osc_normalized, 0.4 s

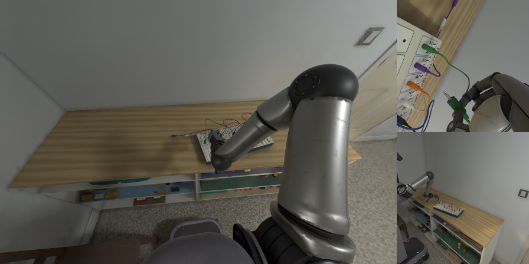R 471 -168 169, 52 -68 -52, 79 62 0, 1, tips 14 28 90, 16 46 91, 6 38 53, -9 37 46. Base. Head -8 52. Camera 124 -13 673, 61 -8 -79, -14 -99 0

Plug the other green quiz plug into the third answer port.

[0.155, -0.186, -0.319, -0.122, -0.132, 0.147, 1.00, 0.000, 0.000, 0.000, 0.000, 0.000, 0.000, 0.000, 0.000, 0.000, 0.000, 0.000, 0.000, 0.000, 0.000, 0.000, 0.000, 0.000]
